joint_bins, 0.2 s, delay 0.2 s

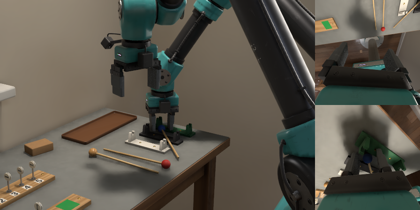R joints 7 44 107 -39 32 76, 620 -335 22, 1 1 -100, -76 -65 -1, 45. L joints -36 35 107 -20 52 27, 529 -27 245, 0 0 -100, -41 -91 0, 94. Camera -96 1032 622, 45 -83 -33, -88 -47 1

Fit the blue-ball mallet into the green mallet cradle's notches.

128 128 128 128 128 128 0 128 128 128 128 128 128 255
